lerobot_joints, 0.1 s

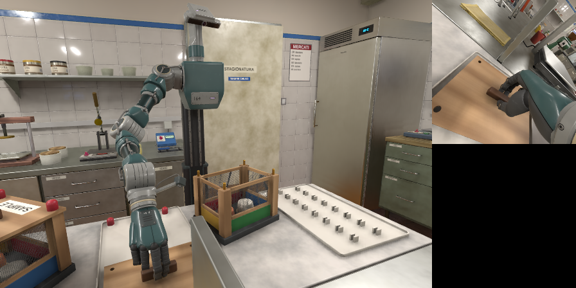R joints 41 31 -41 54 45 -38 5, 694 -272 29, 6 1 -100, 99 10 6, 12, tips 15 32 124, 24 59 125, 6 59 125, -10 40 64, -21 39 58. Torso joints 890. Base. Camera 1166 -285 406, -93 31 -19, 32 95 -2
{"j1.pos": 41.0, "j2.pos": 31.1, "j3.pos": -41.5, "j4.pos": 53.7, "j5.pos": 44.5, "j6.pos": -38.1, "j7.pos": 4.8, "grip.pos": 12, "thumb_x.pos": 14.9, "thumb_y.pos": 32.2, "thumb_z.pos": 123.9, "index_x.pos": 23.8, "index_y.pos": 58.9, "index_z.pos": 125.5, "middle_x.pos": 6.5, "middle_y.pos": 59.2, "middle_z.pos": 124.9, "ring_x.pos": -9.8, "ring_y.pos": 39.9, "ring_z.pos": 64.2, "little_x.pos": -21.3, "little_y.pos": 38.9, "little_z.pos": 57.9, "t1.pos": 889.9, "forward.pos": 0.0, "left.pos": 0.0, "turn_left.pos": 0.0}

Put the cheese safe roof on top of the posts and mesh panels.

{"j1.pos": 41.1, "j2.pos": 31.4, "j3.pos": -41.4, "j4.pos": 54.4, "j5.pos": 44.4, "j6.pos": -38.7, "j7.pos": 5.2, "grip.pos": 0, "thumb_x.pos": 16.0, "thumb_y.pos": 45.6, "thumb_z.pos": 120.4, "index_x.pos": 22.7, "index_y.pos": 51.9, "index_z.pos": 123.3, "middle_x.pos": 5.9, "middle_y.pos": 52.8, "middle_z.pos": 122.6, "ring_x.pos": -9.8, "ring_y.pos": 39.9, "ring_z.pos": 61.3, "little_x.pos": -20.2, "little_y.pos": 39.3, "little_z.pos": 55.5, "t1.pos": 889.9, "forward.pos": 0.0, "left.pos": 0.0, "turn_left.pos": 0.0}
